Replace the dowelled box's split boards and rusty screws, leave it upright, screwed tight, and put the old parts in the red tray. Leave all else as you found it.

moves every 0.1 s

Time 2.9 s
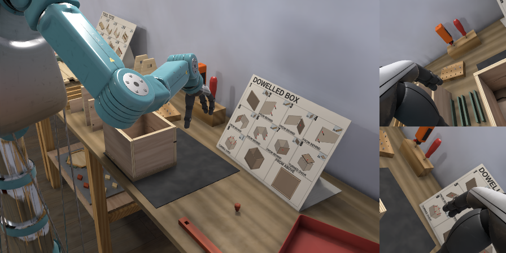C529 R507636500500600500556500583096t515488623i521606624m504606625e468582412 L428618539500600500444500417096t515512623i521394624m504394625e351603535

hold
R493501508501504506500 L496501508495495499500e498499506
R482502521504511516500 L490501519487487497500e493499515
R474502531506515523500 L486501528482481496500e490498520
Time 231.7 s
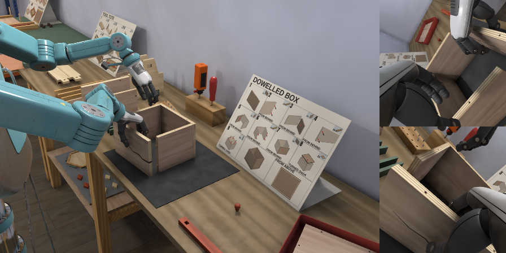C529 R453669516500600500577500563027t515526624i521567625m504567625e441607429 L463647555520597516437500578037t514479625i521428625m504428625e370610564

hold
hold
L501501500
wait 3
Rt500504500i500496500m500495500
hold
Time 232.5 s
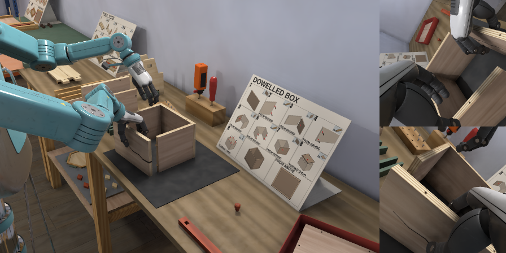C529 R453669516500600500577500563025t515526624i521567625m504567625e441607429 L463647555520597516437500578037t514479625i521428625m504428625e371610564

Ri500496500
Rt500503500i500496500m500495500
Ri500496500m500495500
Rt500503500i500496500m500495500
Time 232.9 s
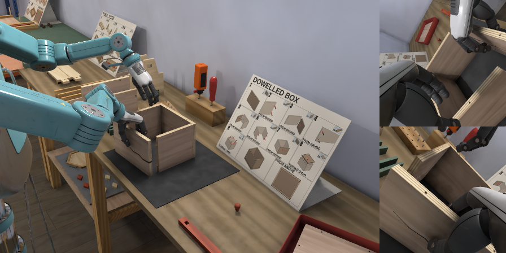C529 R453669516500600500577500563015t515530624i521561625m504560625e441607429 L463647555520597516437500578037t514479625i521428625m504428625e371610564

Rt500503500i500496500m500495500
Rt500503500i500496500m500495500
Rt500498500i500495500m500499500
Ri500495500
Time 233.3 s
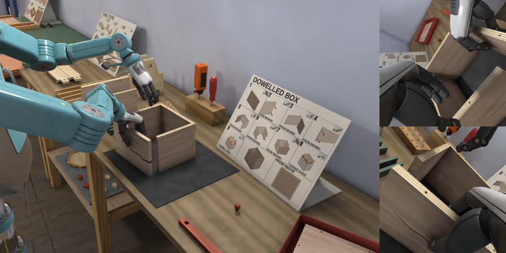C529 R453669516500600500577500563010t515531624i521557625m504556626e441607429 L463647555520597516437500578037t514479625i521428625m504428625e371610564

Ri500495500m500501499
Rt500501500i500497500m500499500
R500499500t501517496i499492496m500494498
R500496500t503533487i498482490m500489495
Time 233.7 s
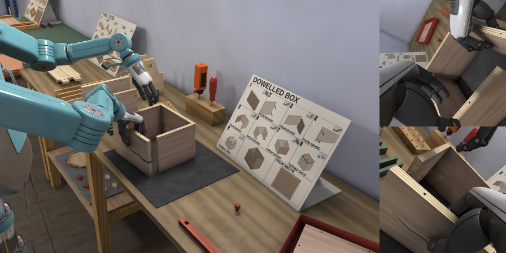C529 R453669516500600500577500563009t515530624i522553626m504555625e441607429 L463647555520597516437500578037t514479625i521428625m504428625e371610564

R499491499t505543477i497474484m501486492
R498485499t506540478m501486492
R498479498t506540478i498472484m501485492
R497471497m499484492
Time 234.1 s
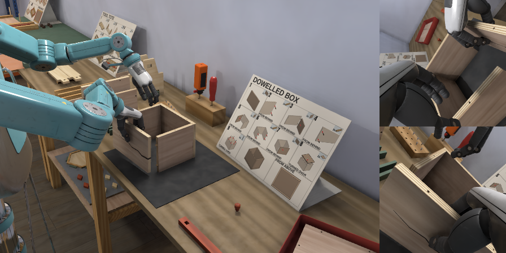C529 R452663516500600500577500563005t516534623i521554625m507555625e443605428 L463647555520597516437500578037t514479625i521428625m504428625e371610564

R496468496t505539479
R496468497e509486498
R497475498e507487499
R498486499t505540478m504487493
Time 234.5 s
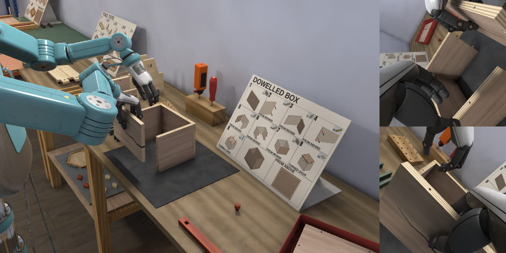C529 R450651515501600500577499563005t516533624i521554625m501553625e446600426 L463647555520597516437500578037t514479625i521428625m504428625e370610564

hold
hold
hold
R507496479498500503500 L496496503500500501500
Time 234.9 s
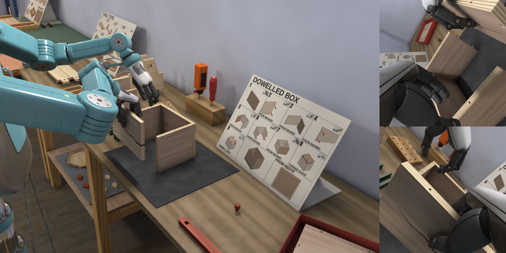C529 R450650514500600500577500563005t516534624i521554625m501553625e447600426 L463647555520597516437500578037t514479625i521428625m504428625e370610564

R515493458497500505500 L492492507499500502500
R519491447496500505500e521493452 L490490509
R518491447496500506500e518491453 L490492509499501501500
R518491448495500506500t504540479m504486492e514490453 L488495510498501502500e492493508
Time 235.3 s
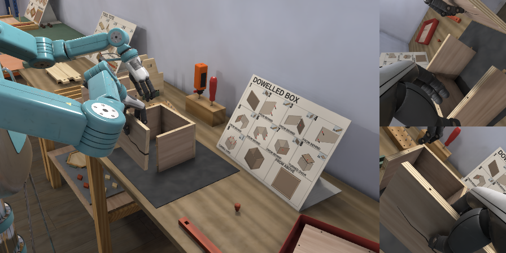C529 R457647495493600496577508563005t516534624i521554625m501553625e454598409 L459644558518597515437500578037t514479625i521428625m504428625e368608566

R518491448495499506500e510490453 L488497511498500502500
R518491448495499506500e507488453 L488498511499500502500
R518491448495500506500e504488454 L488499510499501502500
R518491448495500505500e500487454 L488499510498501502500
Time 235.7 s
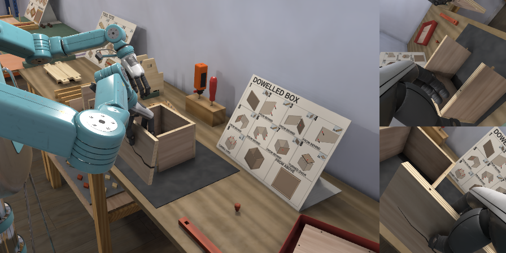C529 R464643473485598489576518563005t516534624i521554625m501553625e457593389 L454643563516598513438500579037t514479625i521428625m504428625e365606569

R518491448495500506500t503540479e498486455 L488501511498500502500
R518491448496500506500e495485456 L487501511498500502500
R518492448496500506500e493486459 L487501511499501503500
R518491448495499505500e491485462 L488500511499501502500
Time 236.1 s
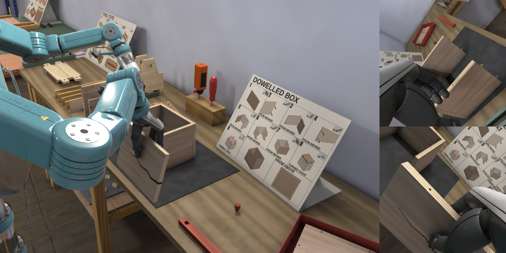C529 R471640451477596484574528562005t516534624i521554625m501553625e455588371 L448643567513599510439500579037t514479625i521428625m504428625e362605571

R518491448495499506500e489486465 L488500511499500502500
R518491449495500506500e488486468 L488500510498500502500
R518492449495500506500t502540479e487487470 L488501511498500502500
R518492449496500505500e487488474 L488501511498500502500
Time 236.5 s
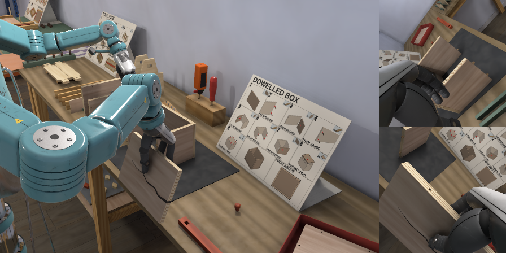C529 R478636429470593477571538560005t515534624i521554625m501553625e450582357 L443644572510599508439500579037t514479625i521428625m504428625e359604572

R518491449496500505500e487488476 L488501511499501502500
R517491449495500505500m504485491 L488500510499501502500
R518491449495499506500 L488500511499500502500
R518492449495499506500 L488500511498500502500
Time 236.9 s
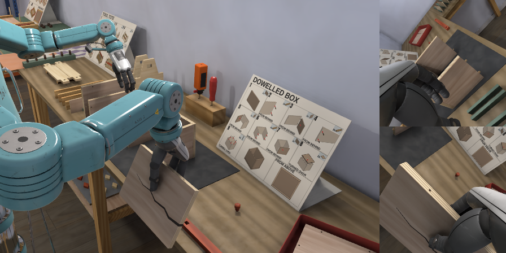C529 R485633407463588472567547558005t515534624i521554625m504554625e444578348 L438644576508600506439500580037t514479625i521428625m504428625e356602573

R518492449496500505500t502539479m501486492 L487501511498501503500
R517492449496500505500 L487501511
R517492449495500505500 L488500510499500502500
R518491449495500505500 L488501510499500502500
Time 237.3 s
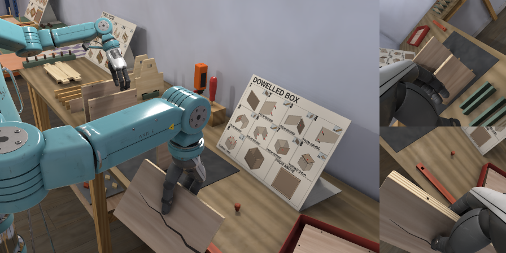C529 R492629385456584467563555555005t510534623i521552625m508556626e441575344 L433644581505600504440500580037t514479625i521428625m504428625e354601574

R518491449495499505500 L488501511498500502500
R517492449495499506500t511538480i498476486m497482490 L488501511498501502500
R517492449495500506500e508494509 L488500511499501502500
R518492449495500505500t518537481i498480488m498478488e512493513 L488500511499501502500
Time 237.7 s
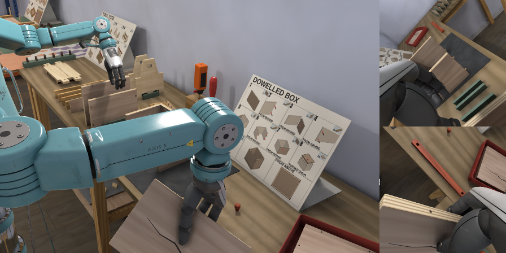C529 R499626363450578462558563552003t503535622i521549623m502558626e443574346 L428644585502600501441500581037t514479625i521428625m504428625e353600575

R517493453495499504500e515493517 L489501510499500502500
R510495471496499503500t519539480 L493501506499500502500
R504497490
L499500500
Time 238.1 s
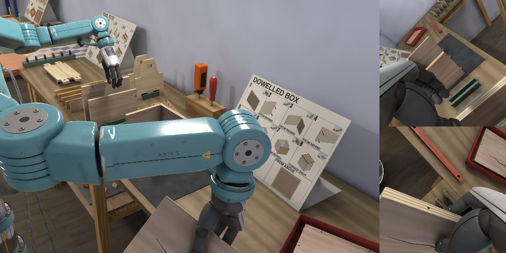C529 R503624350446574459554568550003t505535622i521549624m505557626e447572351 L425644588500600500441500581037t514479625i521428625m504428625e352599576

Rt520539479
hold
hold
Rt520540478i498478487m500479488 B501499501
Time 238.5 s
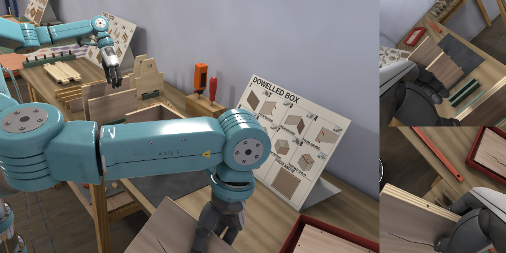C529 R503624350447573458554568550004t506534623i521550624m505557626e447572351 L424644588499600500441500581037t514479625i521428625m504428625e352599576

B503494508
Rt521540478 B506484520
B511472533
B517461546
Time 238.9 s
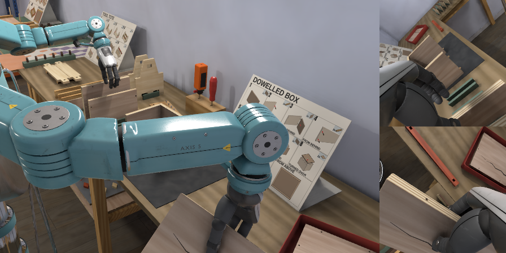C529 R513623354449574455552568552005t511533623i521552625m505555625e458572351 L421644587500600500437500577037t514479625i521428625m504428625e350599570

B521453556
Ri498472484m500486491 B524447564
Rt505541477m500491494 B526444569
Rt497537480i499469482m500496498 B527443571
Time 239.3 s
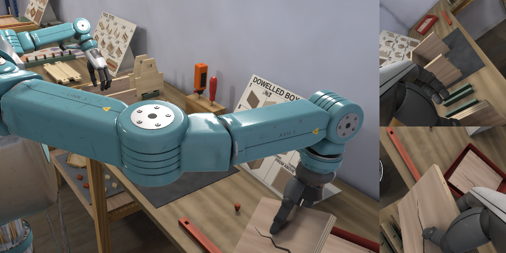C529 R546623368458573446541568561000t533539621i520555626m505542618e492572355 L412644579500600500423500564037t514479625i521428625m504428625e345599550

Rt490532483i499468481m500500501 B526444569
Rt488531483m500502502 B525447565
B522452558
Rt487531483i499468481 B518460549
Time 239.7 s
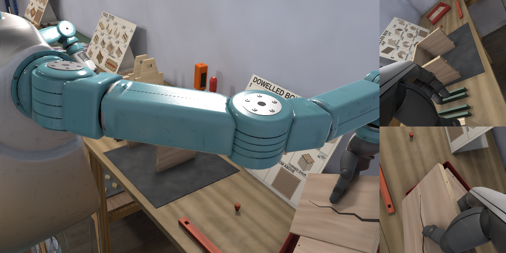C529 R578624390470573439528568568000t533540621i519555626m505543620e528572367 L405644570500600500412500547037t514479625i521428625m504428625e344599528

Rt486531483 B513470537
B508481524
Rt484532482i499470483 B503492511
hold
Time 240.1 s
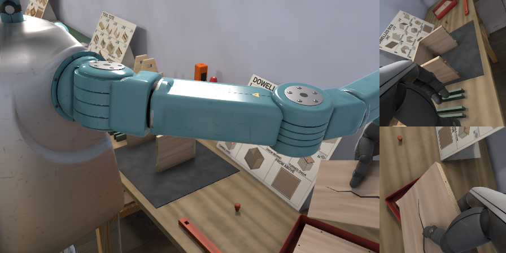C529 R590624400475573437522568570000t531540622i520555626m505545620e541572373 L402644566499600500408500540037t514479625i521428625m504428625e345599519

Rt483532482
Rt483532482i499468482
hold
Rt482532482i498467481m500496498
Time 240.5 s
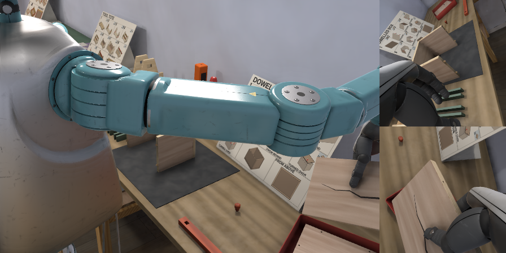C529 R589624400475573437522568570000t528539622i520556626m504548622e540572373 L402644566499600500408500540037t514479625i521428625m504428625e345599520

Ri498466480m500494497
hold
Rm502490494
Rt487535480i497467480m502488493
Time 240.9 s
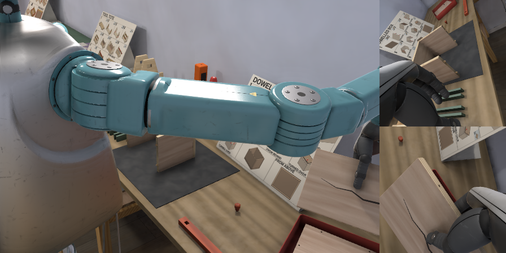C529 R589624400475573437522568570004t520536623i521556626m504554625e540572373 L402644566499600500408500540037t514479625i521428625m504428625e345599520

hold
R500501500t496537480i497472483 L500502500
R500506500t507537482i498479487m506478487e500512501 L500507500e502509499
R500513501t515535485i498486492m506476486e500523501 L500514500e502519499
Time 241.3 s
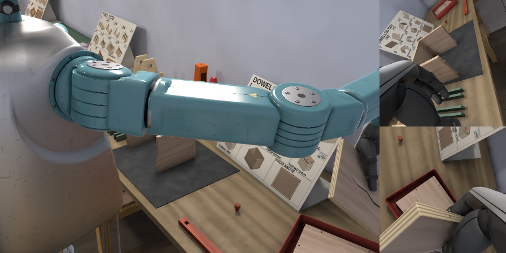C529 R589625400475574437522567570000t492538618i520538618m500558627e540573373 L402646566500600500408500540037t514479625i521428625m504428625e345600519

R500521501t522532487i499493496m505475485e501530501 L500521500e502526500
R500526501t524531488m502478487e501532501 L500526501e503529500
R500526500t526530488e501531501 L500526500e502528500
R500523500t527531487e501529500 L500524500e501526500
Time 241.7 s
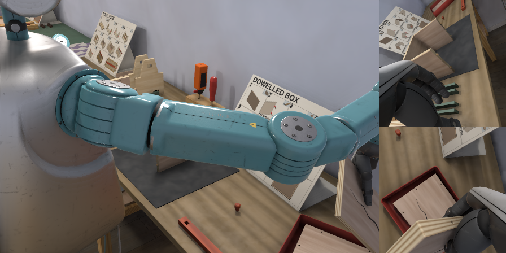C529 R589635401475573437522568570000t493540618i520538619m505556626e541587373 L402656566500600499408500540037t514479625i521428625m504428625e346612519

R500521500t528531486m500478486e501527500 L500521500e500524501
R499520500499500500500t529532485e501526500 L500521500e500523501
R500519500t530532484m500477485e501525500 L499520500e500522501
R500519500t532533484e501524500 L499520500e500522501
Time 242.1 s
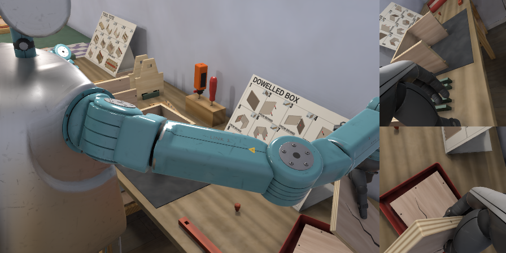C529 R589644401475573437522568570000t494540618i520539619m505556626e541598373 L402665566499600500408500540037t514479625i521428625m504428625e346622519

R500519500e501524499 L500519500e500522501
R500518500t534534482m500476484e502525499 L500519500e500522501
R500517500e501525499 L500518500e499522501
R499513500e502524499 L499513500e498521502
